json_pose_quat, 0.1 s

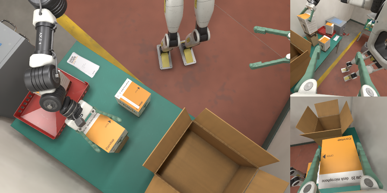R 661 -546 433, 57 57 -60, 70 -71 -1, 120. L 473 31 569, -34 -81 -48, -93 37 3, 124. Camera 753 -427 1447, -20 5 -98, 19 98 1
{"right": {"position": [0.661, -0.546, 0.433], "rotation": [0.173, -0.827, -0.340, -0.412], "gripper": 0.120}, "left": {"position": [0.473, 0.031, 0.569], "rotation": [0.427, 0.491, -0.708, 0.275], "gripper": 0.124}}

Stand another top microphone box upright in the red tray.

{"right": {"position": [0.648, -0.580, 0.436], "rotation": [0.149, -0.845, -0.297, -0.420], "gripper": 0.115}, "left": {"position": [0.472, 0.031, 0.569]}}
